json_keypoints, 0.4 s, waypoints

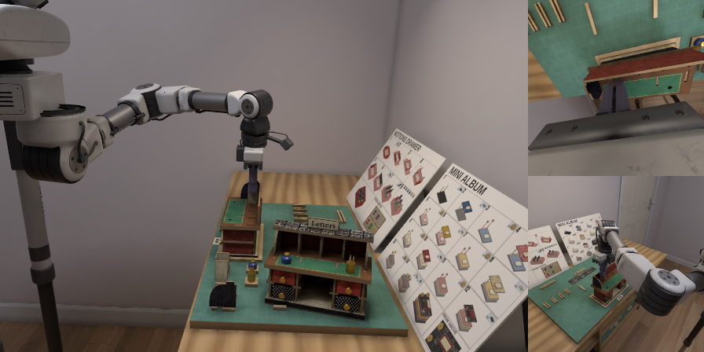R 683 107 157, 0 10 -99, -16 -98 -10, 3. Base. Camera 544 -921 506, 15 94 -29, 99 -15 3
{"arm": {"points": [682.5, 94.9, 276.7, 684.7, 118.3, 158.5, 681.0, 96.0, 156.2]}, "base": [0.0, 0.0, 0.000]}

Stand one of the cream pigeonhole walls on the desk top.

{"arm": {"points": [683.6, 93.1, 273.1, 686.5, 116.0, 154.9, 683.1, 96.2, 152.7]}}
